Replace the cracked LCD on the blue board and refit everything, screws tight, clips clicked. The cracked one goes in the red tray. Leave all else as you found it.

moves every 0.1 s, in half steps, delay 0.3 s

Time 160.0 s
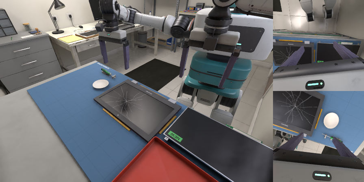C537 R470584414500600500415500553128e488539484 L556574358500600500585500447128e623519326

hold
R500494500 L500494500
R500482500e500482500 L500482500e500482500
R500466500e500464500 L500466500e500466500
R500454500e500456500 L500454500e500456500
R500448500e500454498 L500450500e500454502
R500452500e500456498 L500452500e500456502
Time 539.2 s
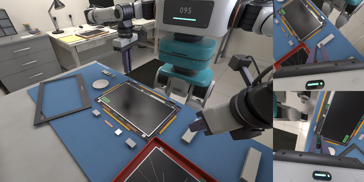C537 R486589408500600500449500414013e439534465 L539585315486587548596500527016e613534320

R500500502500390500500
R500500502500390500500
R500500502500390500500
R498500500500388500500e500498502
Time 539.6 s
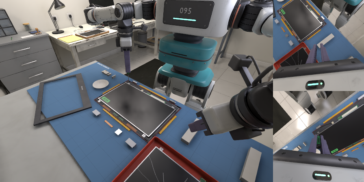C537 R486589408500600500526500403013e439534465 L539585315486587548596500527016e613534320

R498500500500388500500
R498500500500390500500
R498500500500390500500
R498500498500390498500
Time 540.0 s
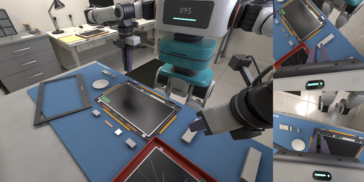C537 R486589408500600500589501454013e439534465 L539585315486587548596500527016e613534320

R500500500500388498500e502496500
R500500500500388500500
R500500500500390500500
R500500498500390500500
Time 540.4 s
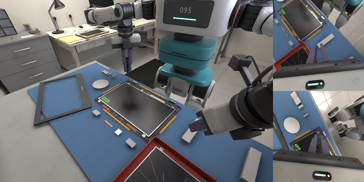C537 R485589408500600500594500535013e439534466 L539585315486587548596500527016e613534320

R500500498500388500500
R500500498500388500500e501496496
R500500500500390500500
R500500500500390500500
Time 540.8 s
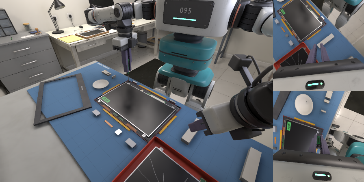C537 R485589408500600500537500593013e439535465 L539585315486587548596500527016e613534320

R500500500500388500500
R500500498500388500500
R500500498500390500500
R502500500500390502500e499494496
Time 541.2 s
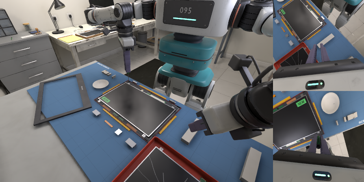C537 R485589408500600500446500584013e439535465 L539585315486587548596500527016e613534320

R502500500500388502500
R502500500500388500500
R500500500500390500500
R500500500500396500500
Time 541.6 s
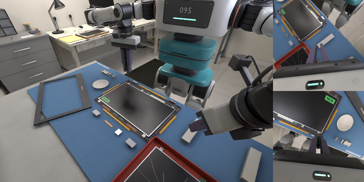C537 R486589408500600500404500527013e439534465 L539585315486587548596500527016e613534320

R500500500500434500500
hold
hold
R500500502500500500500
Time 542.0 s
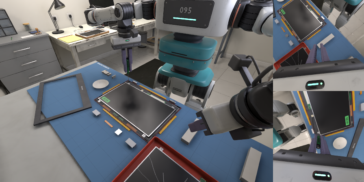C537 R486589408500600500412500452013e439535465 L539585315486587548596500527016e613534320

hold
hold
R500508500
R500514500500508500500
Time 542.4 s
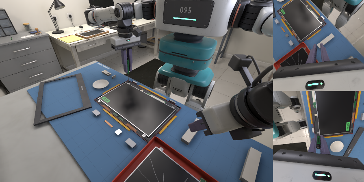C537 R486589408500600500414500448013e439535465 L539585315486587548596500527016e613534320

R500512502500546500500
R500506500500588500500
R500506500500608500500e498498502
R500506500502612500500
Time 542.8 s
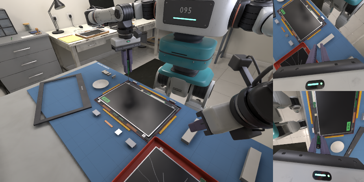C537 R486591408500600500411500454013e439536465 L539585315486587548596500527016e613534320

R498506500500612498500
R498506500500612498500
R500506502500612500500
R500506502500612500500
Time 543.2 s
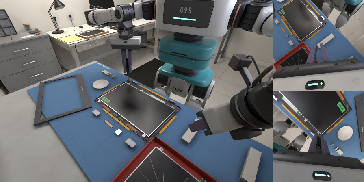C537 R486591408499600500405499531013e439535465 L539585315486587548596500527016e613534320

R500506502500612500500e499494504
R500506502500612500500
R500506502500612500500
R500506502500612500500
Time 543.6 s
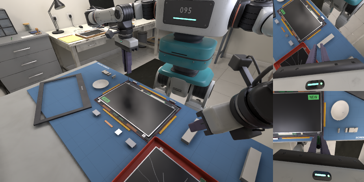C537 R485591408500600500459500591013e439535466 L539585315486587548596500527016e613534320

R500506502500612500500
R500504502500612500500
R500504502500612500500
R500504502500612500500
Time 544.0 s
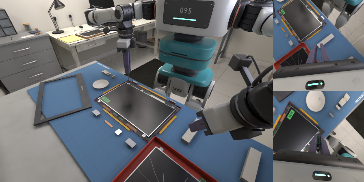C537 R485591408499600500540500592013e439535466 L539585315486587548596500527016e613534320

R500504502500612500500
R500504502500614500500e499496504
R500504500500614500500
R500504500500612500500
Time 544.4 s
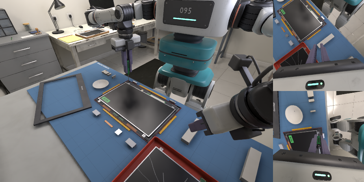C537 R486591408500600500595500532013e439536466 L539585315486587548596500527016e613534320

R500504500502612500500
R500504500500612500500
R502504500500612500500
R500504500500612500500e501498496
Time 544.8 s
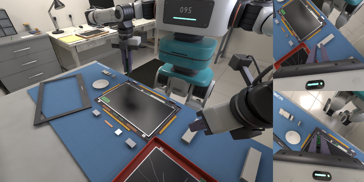C537 R486591408500600500587500450013e439536466 L539585315486587548596500527016e613534320

R500504500500612500500
R500504500500614500500
R500504500500614500500
R500504500502606500500
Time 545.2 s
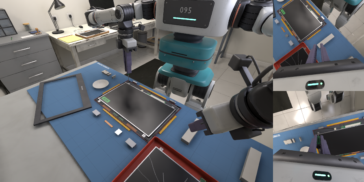C537 R486591408500600500522500402013e439536465 L539585315486587548596500527016e613535320

R500504500502566500500
R500504500500524500500
hold
hold
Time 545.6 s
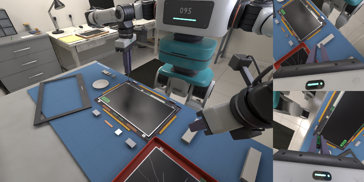C537 R486591408499600500447500415013e439537465 L539585315486587548596500527016e613534320

R500498500
R500492500500494498500
R500490500500454498500
R500494500502412500500e498494500
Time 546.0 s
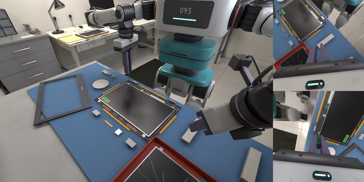C537 R486591408499600500444500417013e439537465 L539585315486587548596500527016e613535320

R500500502500394502500
R500500502500390500500
R500500502500390500500
R498500500500390500500
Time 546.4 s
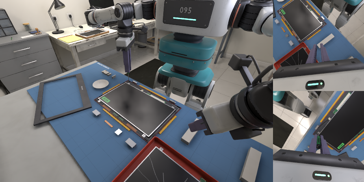C537 R486589408500600500495500400013e439536465 L539585314486587548596500527016e613534320

R500500500500388500500
R500500500500388500500e498494502
R500500500500390500500
R498500500500390500500
